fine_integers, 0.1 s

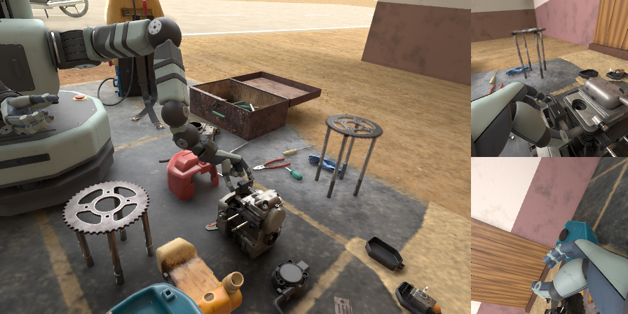R 473 111 422, 48 83 29, 86 -37 -37, 34, tips 13 16 105, 19 63 105, 6 62 105, -9 34 55. L 553 518 170, 67 12 -73, 18 -98 0, 38, tips 12 -5 105, 13 -73 105, 5 -37 53, -8 -36 47. Camera 1103 145 646, -73 46 -51, 50 86 6
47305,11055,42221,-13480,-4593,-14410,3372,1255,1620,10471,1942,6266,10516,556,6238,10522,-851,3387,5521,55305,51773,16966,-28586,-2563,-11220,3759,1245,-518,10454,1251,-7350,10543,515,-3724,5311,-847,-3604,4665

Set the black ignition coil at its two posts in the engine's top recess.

47288,11061,42236,-13484,-4597,-14411,3350,1225,1564,10470,1944,6246,10514,559,6227,10523,-852,3389,5463,55266,51928,16119,-28693,-2558,-10923,2214,1445,-3247,10032,1496,-4648,10124,517,-3732,5313,-845,-3607,4658
